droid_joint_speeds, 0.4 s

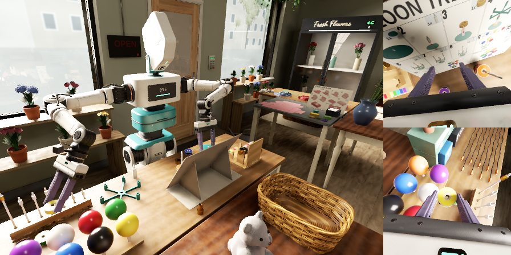R joints 101 86 -113 96 -129 76 -88, 429 -671 180, 18 -58 -79, -96 -29 0, 55. L joints 96 30 -103 110 79 -74 72, 462 84 164, 22 -5 -97, -17 -99 1, 72. Torso joints 402. Base. Camera 1174 -702 733, -68 63 -38, 67 74 3

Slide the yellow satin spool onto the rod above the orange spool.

[0.07, -0.17, 0.13, 0.49, 0.04, 0.33, 0.14, 0.63, 0.13, 0.67, -0.03, 0.17, 0.09, -0.05, -0.29, 0.44, 0.002, 0.000, 0.000, 0.000]
